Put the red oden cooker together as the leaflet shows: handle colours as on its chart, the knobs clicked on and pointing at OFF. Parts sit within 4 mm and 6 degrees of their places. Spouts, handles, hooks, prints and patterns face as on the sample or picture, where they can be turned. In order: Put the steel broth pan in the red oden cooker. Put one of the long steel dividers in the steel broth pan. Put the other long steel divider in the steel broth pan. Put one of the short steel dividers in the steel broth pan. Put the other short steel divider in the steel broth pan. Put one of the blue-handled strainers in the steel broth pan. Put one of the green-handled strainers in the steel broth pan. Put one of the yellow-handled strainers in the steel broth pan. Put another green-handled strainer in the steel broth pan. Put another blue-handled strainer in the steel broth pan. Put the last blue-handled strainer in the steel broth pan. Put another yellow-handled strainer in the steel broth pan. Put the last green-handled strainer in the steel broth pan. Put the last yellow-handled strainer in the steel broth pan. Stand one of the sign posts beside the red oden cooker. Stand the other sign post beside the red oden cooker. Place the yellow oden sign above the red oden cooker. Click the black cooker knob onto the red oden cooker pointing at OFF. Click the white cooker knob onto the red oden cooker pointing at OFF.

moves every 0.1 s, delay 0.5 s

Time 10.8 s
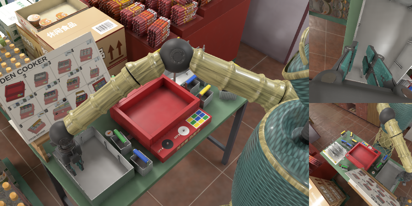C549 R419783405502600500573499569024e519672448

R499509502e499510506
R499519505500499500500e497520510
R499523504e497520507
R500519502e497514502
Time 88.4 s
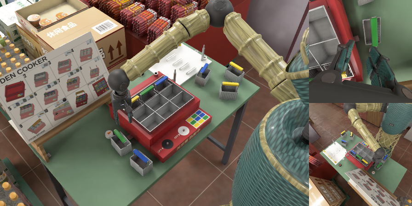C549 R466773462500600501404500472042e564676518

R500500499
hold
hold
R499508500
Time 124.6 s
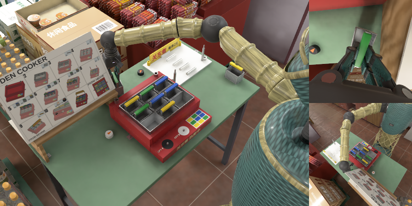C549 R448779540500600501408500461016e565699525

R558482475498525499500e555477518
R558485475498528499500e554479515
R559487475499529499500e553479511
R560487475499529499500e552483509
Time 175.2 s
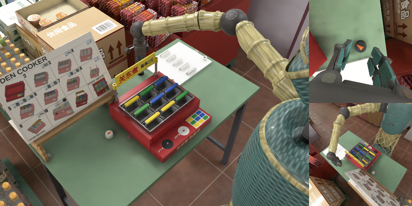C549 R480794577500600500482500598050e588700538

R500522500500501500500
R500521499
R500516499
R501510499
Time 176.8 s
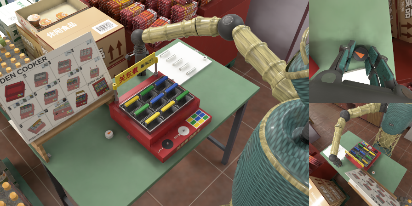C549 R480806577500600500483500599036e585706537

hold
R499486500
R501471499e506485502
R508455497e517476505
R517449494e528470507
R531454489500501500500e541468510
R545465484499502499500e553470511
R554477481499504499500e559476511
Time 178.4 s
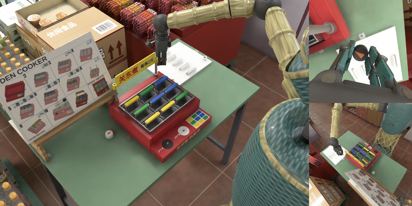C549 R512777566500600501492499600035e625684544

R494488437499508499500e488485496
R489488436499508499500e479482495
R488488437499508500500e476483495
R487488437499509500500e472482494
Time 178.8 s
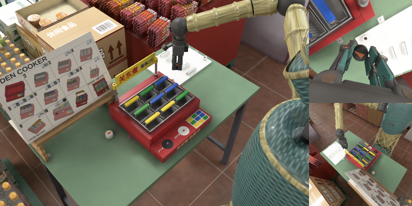C549 R531771549499600501504499600035e646679544

R488490438499509500500e469481492
R487489437499508500500e466480490
R487488437499508500500e463479488
R487488437499508500500e461478486
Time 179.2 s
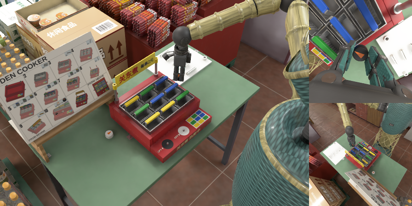C549 R530765522500600501516499599035e643673542

R487489437499508500500e459478483
R487490437499507500500e457479481
R488493439499506500500e456481479
R489503444e455487480
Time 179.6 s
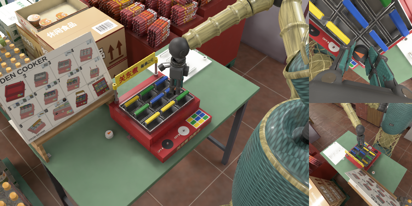C549 R525761496500600501529499596035e630664538

R491518452499501500500e455497483
R493537467499501500500e458510489
R496552482e462521495
R499559492e468527500
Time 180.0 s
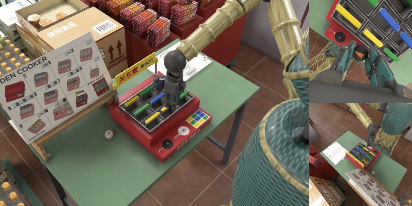C549 R520756469500600501540499592035e612654531

R500558497e471530501
R500546499
R500531499
R501515499
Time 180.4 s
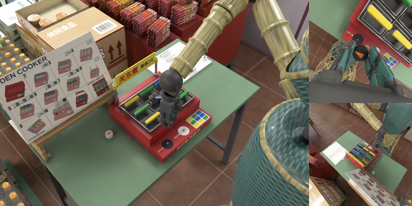C549 R516763449500600501543499590035e593652523

hold
R500500500
hold
hold
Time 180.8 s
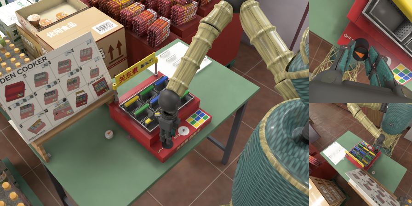C549 R516786447500600500543499590035e581663523

hold
R500501500
R500503500
R500505500
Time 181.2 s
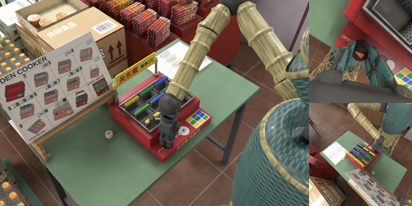C549 R516790447500600500543500590035e579665523

R499505500
R499505500
R500505500e498505501
R500505499e498506501
R500505499e498505501
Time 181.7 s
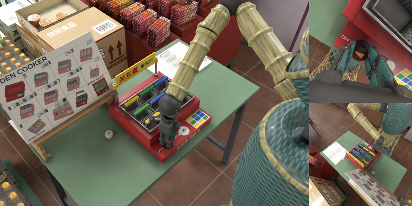C549 R516791447500600500543500590035e579665523

R500507499
R500510500
R500512500
R500508499
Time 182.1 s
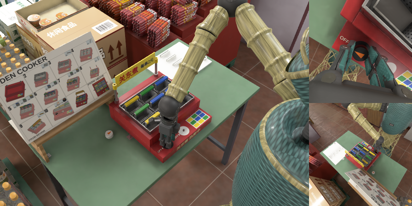C549 R516793447500600500543500590035e578667523

R500508499
R499510500
R500512500
R500514500
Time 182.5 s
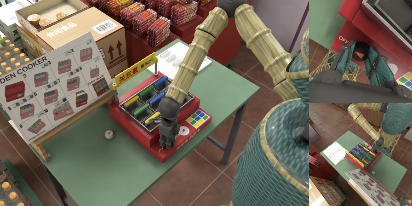C549 R516796447500600501543499590036e577668523

R500516500
R500517500
R500517500
R500519500
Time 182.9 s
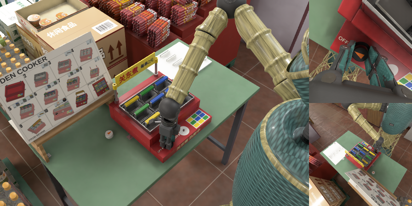C549 R516796447500600500543500590036e576668523

R500521500e493514501
R498501500500500500500
R499501500
hold
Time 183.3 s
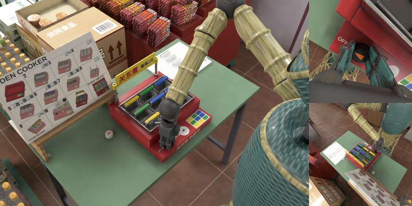C549 R516797447500600501543500590035e576669523

hold
hold
hold
R500500499
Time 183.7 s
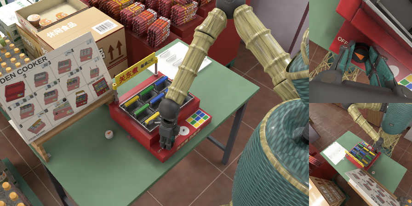C549 R516797447500600501543499590035e576669523

R500498499
hold
hold
R500500499
hold
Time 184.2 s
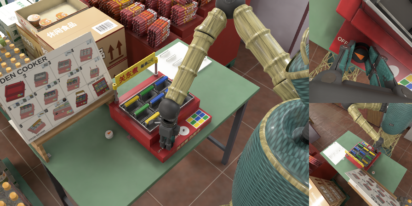C549 R516797447500600501543499590035e575668523

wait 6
R500500500500500500511
hold
hold
hold
R500497499
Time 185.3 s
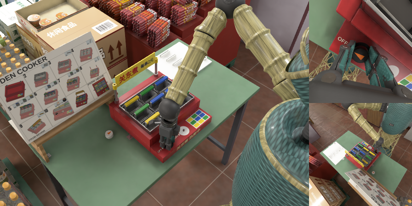C549 R516797447500600501543499590035e575668523

R500485499
R499470500e514483500
R498456501e521477501
R493448502e522474499
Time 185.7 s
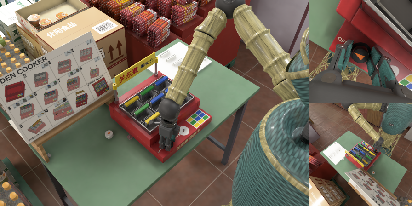C549 R516797447500600501543499590046e575668523

R481451505e514479496
R467462508500501499514e502489495
R453478512500504499500e488499493
R444491515500506500500e477506491
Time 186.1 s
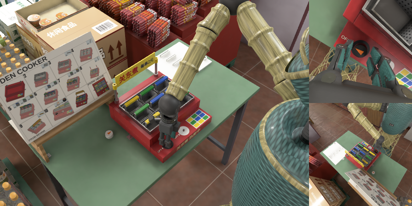C549 R516788447500600501543499590046e578664522

R442498516500506500500e472511490
R441501516500506500500e469513488
R441502517500506501500e469515487
R441503517500507501500e469516486
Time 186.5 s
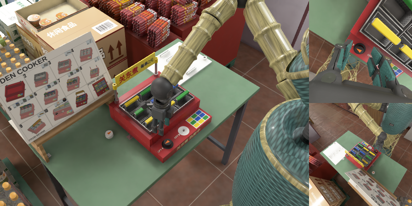C549 R505769450500600501544499590058e585655521

R441504517501507501500e467518484
R443508515501506501500e466521483
R450520513501504501500e467526485
R460534511e470530487
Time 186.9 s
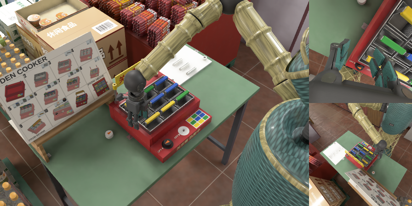C549 R480767457501600500552499585060e573659517

R475547508e476532491
R488552504e483532496
R496542501
R500529500
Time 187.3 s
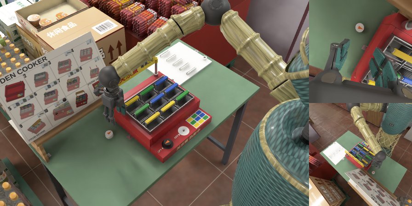C549 R455770464501600500560499580060e559668510

R501514499
R500504499
hold
hold
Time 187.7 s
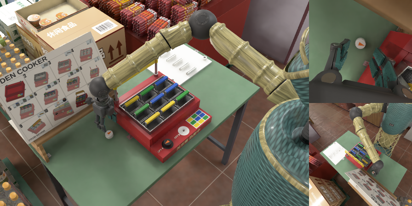C549 R446789467501600500560499580060e548681506

hold
hold
hold
R500500500
hold
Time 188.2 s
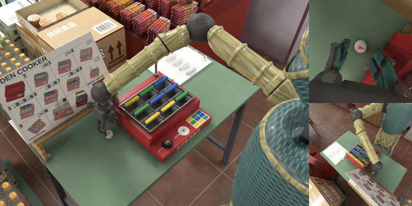C549 R446794467500600500560499580060e546685506

hold
R501508500
R501515500
R500521500e497514501
R500522499
R501520499
R500514500
R500507500
hold
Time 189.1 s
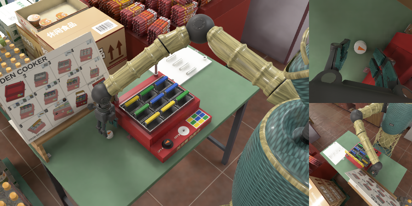C549 R446797467501600500560499580060e546686506

hold
R500500499500500500460
R500500499500500500460
R500500500500500500460
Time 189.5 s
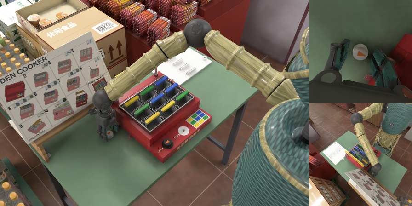C549 R446806467501600500560499580060e544691505

R500499500500500500460
R501500500500500500490
R500500500500500500490
R500500500500500500490
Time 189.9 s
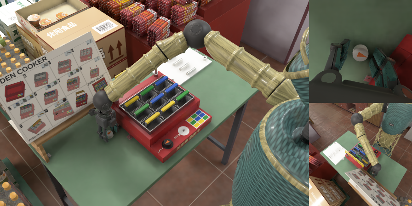C549 R446806467501600500560499580057e544692505

hold
hold
hold
hold
R500485500e504495503
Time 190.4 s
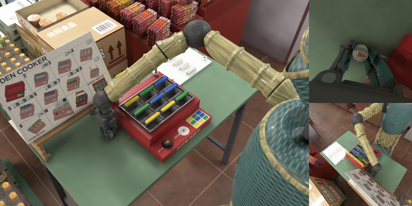C549 R446806467501600500560499580035e544692505

R500469500
R500453500
R501442499e512469502
R504437499e516467504
R510440500499498500500e519466505
R525451500499492500500e527470512
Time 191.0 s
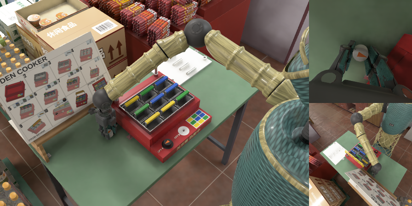C549 R446802467500600500560500580035e545691506

R540465500500483499500e534477519
R545481500500468499500e536489524
R544494500500455499500e533501526
R542501500500450499500e531507526
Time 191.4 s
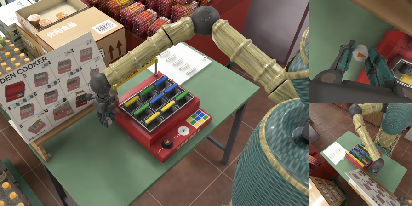C549 R447777467500600501560500580035e550677507

R541502499499449499500e530508524
R542502499499448499500e530509522
R542502499500448500500e531509521
R541502499500449500500e530510520
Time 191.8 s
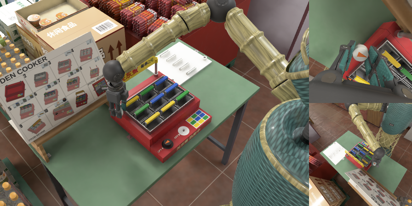C549 R464764467500600500528500596035e564667514

R541502500500449499500e530511519
R540501500500449499500e530510517
R541501499500449500500e532509516
R541501499500449500500e532509515
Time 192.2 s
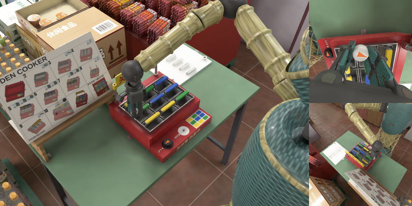C549 R482764467500600500452500588035e578670525

R541501499500449499500e532510514
R540501500500449499500e531510512
R541503499500451499500e533510512
R545512499500460500500e534512511
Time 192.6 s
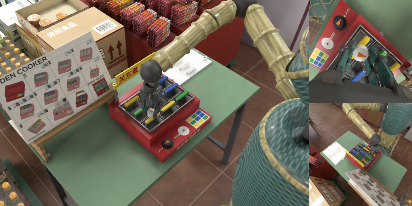C549 R500765467500600500404500529035e592674533

R545524499500471500500e532517511
R534540500500484499500e519524510
R519550500500495499500e503527507
R508545499e495523504
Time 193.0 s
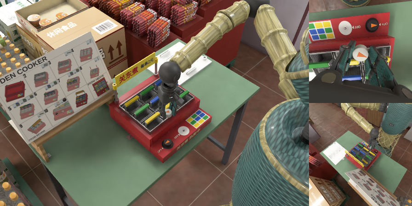C549 R518766467500600500411500454035e606678539

R502530499e494515502
R501515499
hold
hold
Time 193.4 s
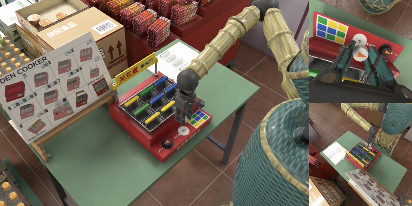C549 R534779467500600500434500425035e619686544

hold
hold
hold
hold
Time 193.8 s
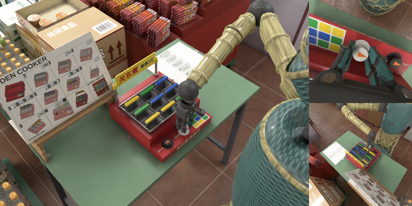C549 R536791467500600500434500425035e617693545

R499502500
R499504499
R500505499
R500505499
R500505500500501500500
R500505500
R500505500
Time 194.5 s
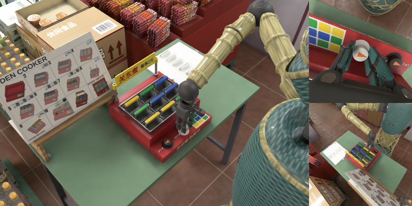C549 R535791467500600500434500425035e617693545

R500505500
R500505500
R500505499
R500506499
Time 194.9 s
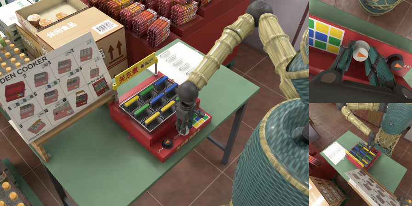C549 R535793466500600500433500426035e616694545

R500508500e498507500
R500509500e498509500
R501512500
R501514500
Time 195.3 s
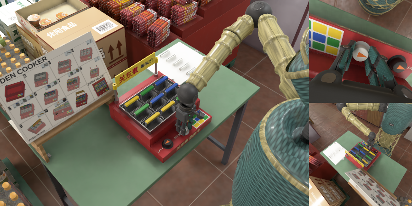C549 R535795467500600500433500426035e615695545

R501516500
R500519500
R500520500
R500520500
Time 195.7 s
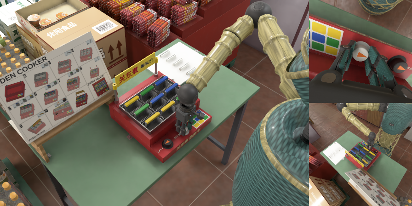C549 R535796466500600501433500426035e615696545

R500520500
R501523500
R499501501500500500500
R499501500
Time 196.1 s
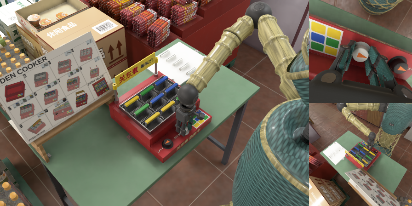C549 R535796466500600501433500426036e615696545

hold
hold
hold
hold
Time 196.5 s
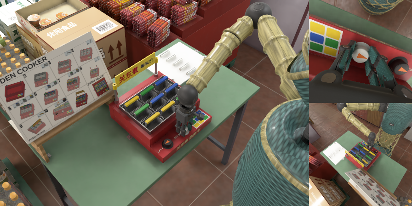C549 R535797466500600501433500426035e614696545

R501500500
R501498500
hold
hold
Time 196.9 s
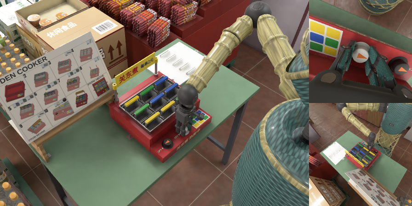C549 R535797466500600501433500426035e614695545

hold
R500500499500500499511
hold
R499500500500500500500
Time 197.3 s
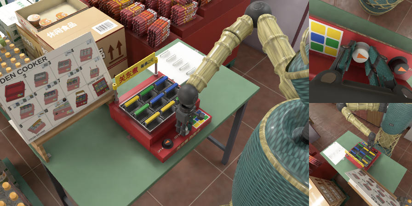C549 R535796467500600501433500426035e615695545

hold
R500497500e504502502
R500490499
R500486499
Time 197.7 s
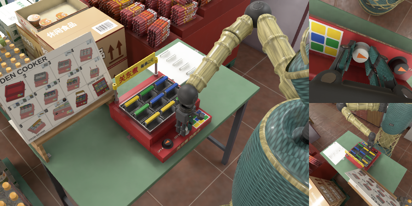C549 R535796466501600501433501426043e614695545

R500487499
R500492500
hold
hold
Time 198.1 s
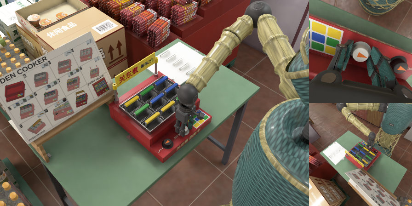C549 R535795467500600500433500426046e615695545

R500500499500500500460
R500500499500500500460
R500500499500500500460
R500500500500500500477
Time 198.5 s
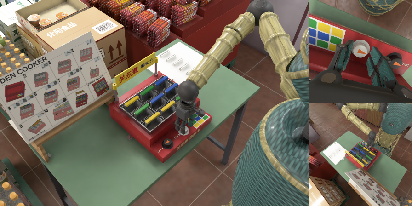C549 R535791467500600501433501426046e616692545

hold
hold
hold
hold
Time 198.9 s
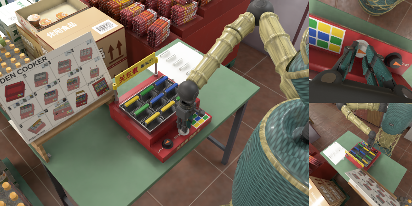C549 R535791466500600501433501426009e616692545

R500501499
R500503499
R500505500
R500505500
R500505500
R500506499e499506501
R500508500
